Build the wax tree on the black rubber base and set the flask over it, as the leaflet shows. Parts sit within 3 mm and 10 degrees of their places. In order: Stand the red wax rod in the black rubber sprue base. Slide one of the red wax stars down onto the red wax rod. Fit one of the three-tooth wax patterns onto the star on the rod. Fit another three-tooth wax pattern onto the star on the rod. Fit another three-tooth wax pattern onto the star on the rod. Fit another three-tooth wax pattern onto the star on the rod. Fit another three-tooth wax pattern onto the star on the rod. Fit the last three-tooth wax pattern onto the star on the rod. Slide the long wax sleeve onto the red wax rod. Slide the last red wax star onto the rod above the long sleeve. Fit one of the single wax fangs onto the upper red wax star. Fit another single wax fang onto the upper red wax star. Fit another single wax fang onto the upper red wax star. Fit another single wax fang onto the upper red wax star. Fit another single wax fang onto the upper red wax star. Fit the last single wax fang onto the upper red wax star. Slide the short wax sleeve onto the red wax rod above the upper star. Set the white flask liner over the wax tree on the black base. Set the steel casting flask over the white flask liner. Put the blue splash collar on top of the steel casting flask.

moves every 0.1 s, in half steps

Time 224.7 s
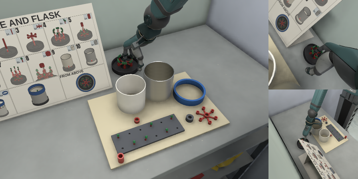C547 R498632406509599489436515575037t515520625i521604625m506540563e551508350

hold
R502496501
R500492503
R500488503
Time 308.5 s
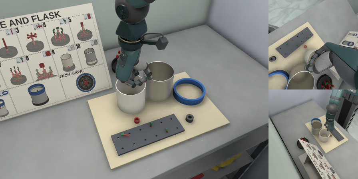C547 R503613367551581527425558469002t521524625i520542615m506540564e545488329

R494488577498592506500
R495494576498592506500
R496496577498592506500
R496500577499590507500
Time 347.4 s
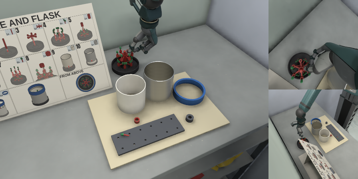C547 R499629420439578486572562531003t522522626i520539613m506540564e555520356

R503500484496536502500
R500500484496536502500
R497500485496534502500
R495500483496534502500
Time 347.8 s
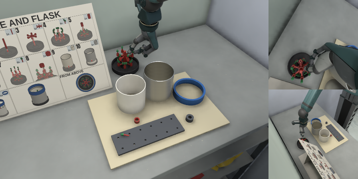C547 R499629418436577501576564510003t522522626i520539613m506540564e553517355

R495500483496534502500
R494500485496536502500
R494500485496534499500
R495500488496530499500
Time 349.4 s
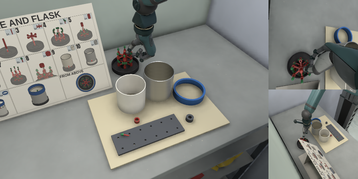C547 R497629414440577521574564479007t523518626i520539613m506540564e551515352

Rt498497500
hold
Rt498499500
hold
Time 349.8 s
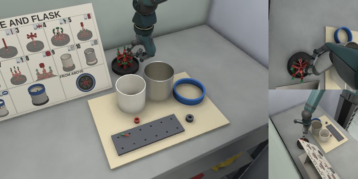C547 R497629414440577521574564479009t522515626i520539613m506540564e551515352

hold
Rt499500500
hold
hold
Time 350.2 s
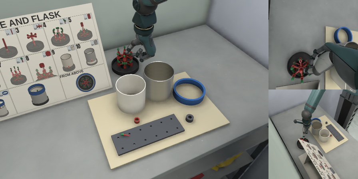C547 R497629414440577521574564479009t521515626i520539613m506540564e551515352

hold
hold
hold
R503498500t500502499
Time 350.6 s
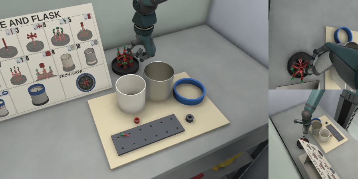C547 R497629414440577521574564479009t520515626i520539613m506540564e551515352

R504496498
R506490499t500502499
R503482500
R501470498500498500500
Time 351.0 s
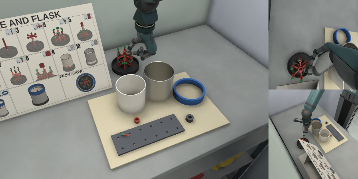C547 R498626414440577521574564479007t521518625i520539613m506540564e551513352

R499462494498492499500
R500462484498472496500
R499470473497452495500
R498476465495432493500
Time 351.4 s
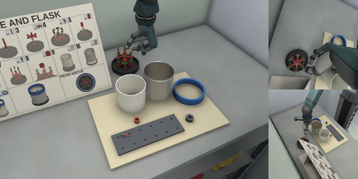C547 R498619409438579505579562497007t520518624i520539613m506540564e552507350

R496484458494420492500
R493488455491412492500
R490490453489410494500
R488490454488408495500
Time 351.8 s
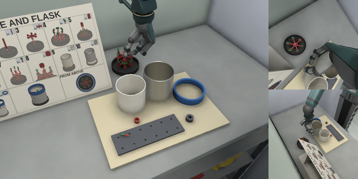C547 R496617398453580463568560542007t520518624i520539613m506540564e551505348

R488490454487408497500
R487492453486408499500
R485492452486410499500
R484490453484410500500
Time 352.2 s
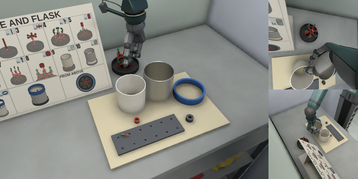C547 R495615387489575435531565570007t520518624i520539613m506540564e548507346

R484490450483408502500
R484492450482408500500
R482492449480410502500
R482496449480410502500
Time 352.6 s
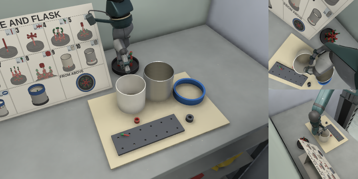C547 R492613376533566433483574565007t520518624i520539613m506540564e543512343

R482496446479410504500
R485500446477412502500
R485502446476412504500
R486508445476412504500
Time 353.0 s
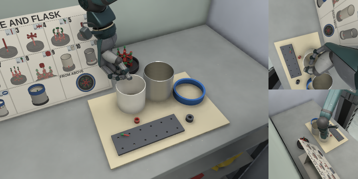C547 R490613365569559457449581529007t520518624i520539613m506540564e536518337

R487510443473412504500
R490516443472412503500
R491522441470412502500
R494528441469414503500
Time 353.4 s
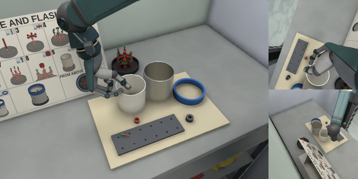C547 R488616353583556495445580476007t520518624i520539613m506540564e530524330

R498532442467414502500
R501536442466414501500
R503542443463416501500
R504546444463420501500
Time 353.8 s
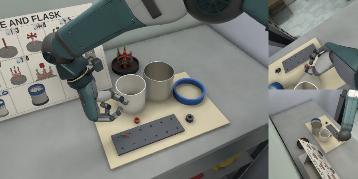C547 R487625342574560530474567431007t520518624i520539613m506540564e525529321

R505550447463426498500
R505550455466436498500
R505548465472448500500
R505542478480464499500
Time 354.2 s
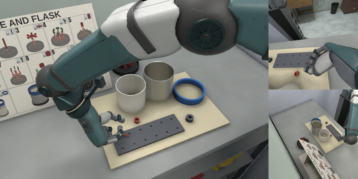C547 R487635334557568545509549413007t520518624i520539613m506540564e523537314

R505534488487480500500
R502520494494490501500
hold
hold
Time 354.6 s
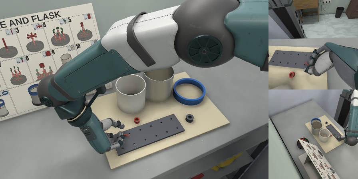C547 R487639332554570546515546412007t520518624i520539613m506540564e523541313

hold
Rt500499500i501502503
hold
hold
Rt500499500
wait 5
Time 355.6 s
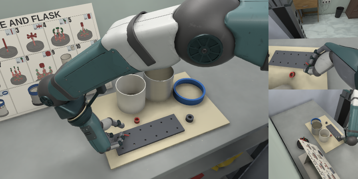C547 R488639332554570546515546412009t520517624i521541616m506540564e523541313

R502506501496494502500
R503510500493488502500
R503510500493490502500
R502508501496494502500
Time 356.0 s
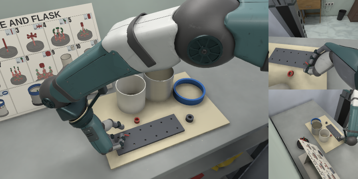C547 R488641332551573547520543412009t520517624i521541616m506540564e523541313

R502508501
R500508500
R500506500
hold
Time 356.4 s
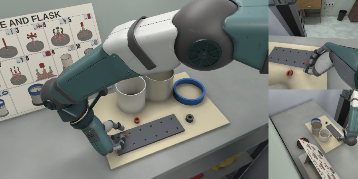C547 R488642333550573547520543412009t520517624i521541616m506540564e523543313

R500500500
hold
R500500500498500499500t500501500
R501502498500500497500
R501504498498500496500
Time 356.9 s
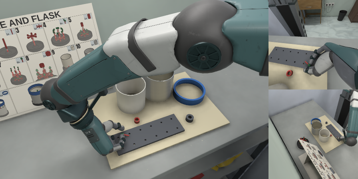C547 R488642333551573546521542412009t520517624i521541616m506540564e523544313

hold
R500504500m500500499
hold
R501504498
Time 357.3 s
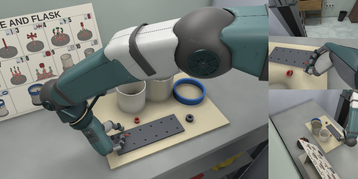C547 R488642332551572546522541412008t520517624i521541616m505540563e523546313

hold
hold
R501502498501496508500
R504500498500492518500
R505500497499488523500
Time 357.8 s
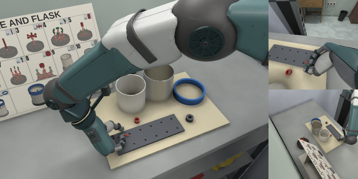C547 R488643333543576548521543412008t520517624i521541616m506540563e522539313

R507498498501488521500
R504498498500492516500m500500501
R503498500501496508500i500501500
R500500500
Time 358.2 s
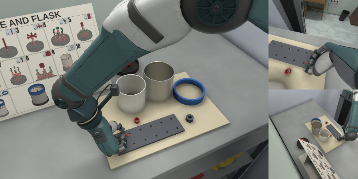C547 R488643332533580550522545414008t520517624i521541615m506540563e523528312

R500502500
Ri500501501
Ri500501501
hold
hold
hold
R499504502
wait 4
Rt499502500
hold
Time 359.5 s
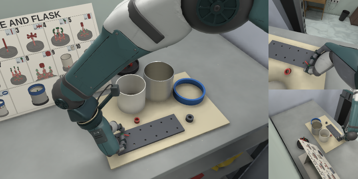C547 R488643332533580550522545414007t520518624i520540615m506540563e523528312

Ri500501500
Rt500502500
Rt500502500
hold
Rt500502500
R498502499500500500500t500502500i500500501
Rt500502500
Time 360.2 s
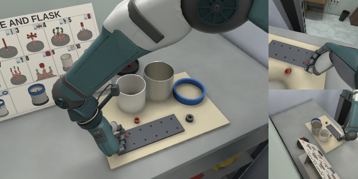C547 R488643332533580550522545414004t520522624i520540615m506540563e523528313

Rt500502500
Rt500502500
Rt500502500
Rt501502500
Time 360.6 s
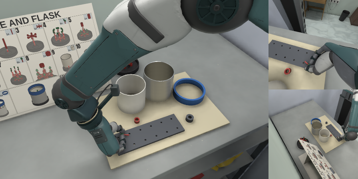C547 R488643332533580550522545414002t520523625i520540615m506540563e523528313

hold
R500498500t501502500
R500494500
R500490500t501502500
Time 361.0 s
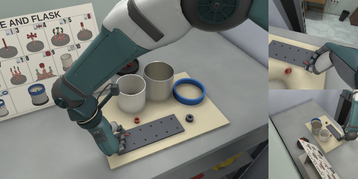C547 R488642332533580550522545414002t521524625i520541616m506540564e523527313

R500490500t501502500
R500494500
R500498500
hold
Rt501502500
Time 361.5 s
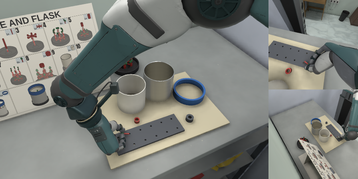C547 R488641332533580550522545414001t521525625i520541616m506540564e523526312

R500500500500500503500
R501498498505502512500
R501496498509506523500
R505494497514510537500
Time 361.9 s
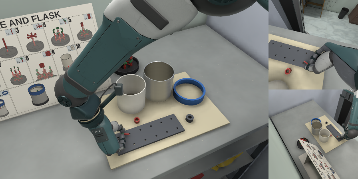C547 R488641332527581552516550415001t522525625i520541616m506540564e523520312

R509494495516512550500
R516490490519514562500
R521490486520518573500
R525490482518520579500
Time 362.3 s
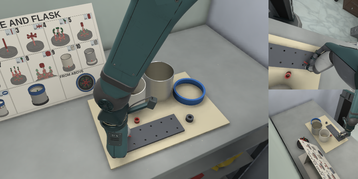C547 R489639331499578562483561423000t522526625i520541616m506540564e529501310

R528492479515518582500t498500500
R525494479514516581500
R521496484510514576500
R514498489508510566500
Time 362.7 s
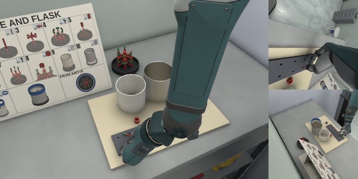C547 R493637327467562571442546433000t520526625i520541616m506540564e528501309

R511500493506508556500
R507502495504506542500
R503502497502504530500
R501502498502502517500
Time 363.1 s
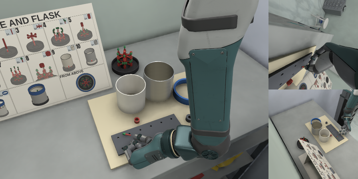C547 R494636326454548575427528437000t520526625i520541616m506540564e524513310

hold
R500502500
hold
hold
hold
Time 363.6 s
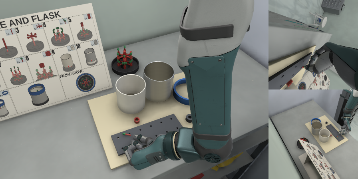C547 R494636326452546575426525438000t520526625i520541616m506540564e524514310

R497496503499500489500t500501500
R493490505496498476500
R491492508495498462500
R490496512492496450500
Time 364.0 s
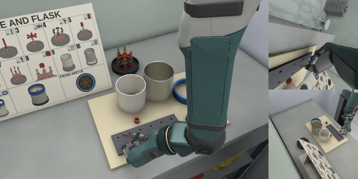C547 R494636327459554574431535436000t520527625i520541616m506540564e526506310

R486498514488496436500
R485498516486496426500
R485498516482494421500
R483498517480492417500
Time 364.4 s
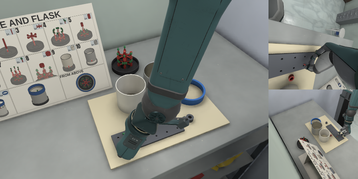C547 R492636330488574566457556429000t520527625i520541616m506540564e531495310

R483502514478492420500
R484506513478492425500
R486510511481494438500
R488512508484496450500
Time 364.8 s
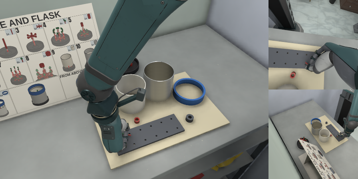C547 R490637333526580555493558419000t520527625i520541616m506540564e526509312

R493514505488496464500
R497514503492498475500
R499510502496498486500
hold
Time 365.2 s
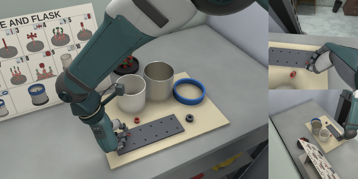C547 R489640333540577550506552415000t520527625i520541616m506540564e523523314

R498500499500500500500
R501500498
Rt500491499i500499498
Rt500490499
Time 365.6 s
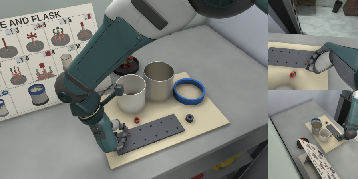C547 R489640333540577550506552415000t520525625i520540615m506540564e523523313

Rt500491500
hold
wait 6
Ri500502502
hold
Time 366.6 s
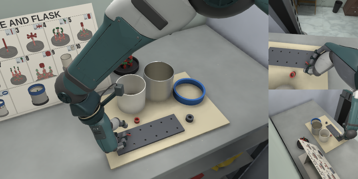C547 R489640333540577550506553415009t520516625i520540614m506540564e523523313

hold
hold
hold
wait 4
R503502500498490506500
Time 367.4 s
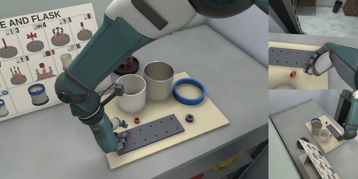C547 R489640333540577550506552415010t520516625i520541616m506540564e523523313

R504504498495480509500
R505504497495480509500
R504504498498486506500
R503506500497492503500
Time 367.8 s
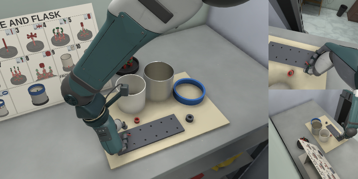C547 R490641333529580552514551415010t520516625i520541616m506540564e524520313

R500508500
R500508500
hold
R502502501
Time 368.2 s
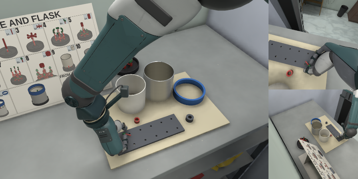C547 R490642333528580552514550415009t520516625i520541615m506540564e524521313

hold
hold
hold
Rt499502500
